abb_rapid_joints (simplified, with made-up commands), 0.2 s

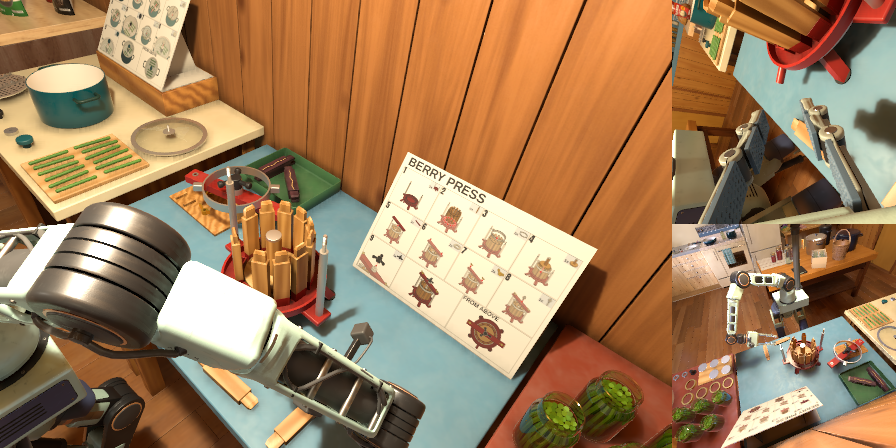R joints 71 57 19 85 20 90 -96, 347 -233 138, 7 88 -48, 59 -42 -69, 39. Torso joints 329. Base. Camera 79 -570 787, 58 48 -66, 68 -73 7
MoveAbsJ [70.8,57.1,19.0,85.4,20.1,89.7,-96.1], v10, fine, tool0;
g_MoveTo 39.1;
Set_torso [329.5];
Set_base [0.0,0.0,0.0];

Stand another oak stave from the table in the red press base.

MoveAbsJ [73.9,59.9,23.4,84.4,13.0,89.0,-115.8], v150, fine, tool0;
